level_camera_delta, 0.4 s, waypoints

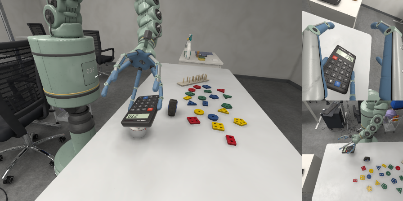R -47 186 390, -15 56 -81, -71 51 49, 166, tips 0 -89 191, 84 -27 192, 52 71 192, -53 74 191, -86 -28 190. Camera 365, 2 45 89, 100 -4 0

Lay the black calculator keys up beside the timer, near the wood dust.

R474541396486489536485t500501500i500500500m500500500r516477504l524508504
